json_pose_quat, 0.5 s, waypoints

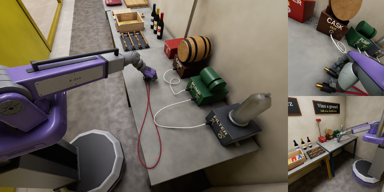R 653 220 835, 4 8 -100, 88 -47 0, 28, tips 15 26 122, 24 69 123, 7 68 123, -8 31 78, -18 32 70. Base. Camera 372 -385 1522, 21 55 -80, 94 -35 1
{"arm": {"position": [0.653, 0.220, 0.835], "rotation": [0.025, -0.856, -0.514, -0.041], "gripper": 0.028, "thumb": [0.015, 0.026, 0.122], "index": [0.024, 0.069, 0.123], "middle": [0.007, 0.068, 0.123], "ring": [-0.008, 0.031, 0.078], "little": [-0.018, 0.032, 0.070]}, "base": [0.000, 0.000, 0.000]}

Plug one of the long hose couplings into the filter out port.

{"arm": {"rotation": [0.026, -0.856, -0.514, -0.040], "gripper": 0.017, "thumb": [0.015, 0.032, 0.122], "index": [0.024, 0.065, 0.123], "middle": [0.007, 0.062, 0.123]}}
